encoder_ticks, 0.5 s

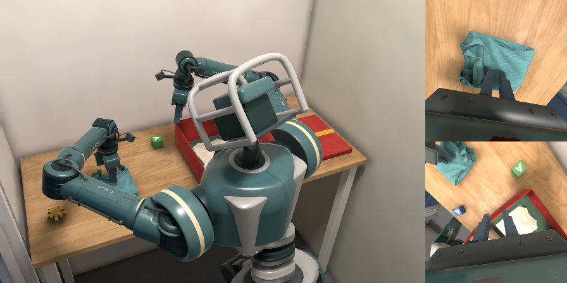R joints 97 34 -71 94 -81 102 21, 471 -114 212, 6 16 -99, 67 -73 -8, 28. L joints 102 31 -108 87 -79 78 -52, 513 145 55, 1 0 -100, -96 28 -1, 14. Torso joints 291. Base. Camera -490 607 1033, 58 -54 -61, -67 -74 2
3148,2433,1235,3121,1129,3207,2288,28,3211,2399,815,3042,1149,2940,1452,14,291,0,0,2048

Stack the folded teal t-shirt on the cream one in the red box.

3179,2449,1205,3127,1160,3209,2313,28,3202,2396,811,3039,1144,2931,1452,14,291,0,0,2048
